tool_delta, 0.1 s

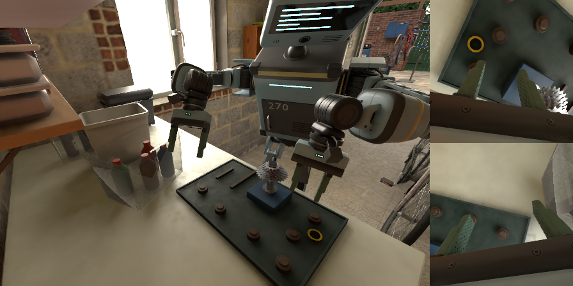R -102 290 510, -23 83 -51, -92 0 40, 90. L 214 352 388, -22 97 -13, -84 -12 52, 48. Base. Camera 480, -2 46 89, 100 5 0

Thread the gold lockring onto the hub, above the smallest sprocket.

R500500500500500500500 L504485516505495483500 B500500500
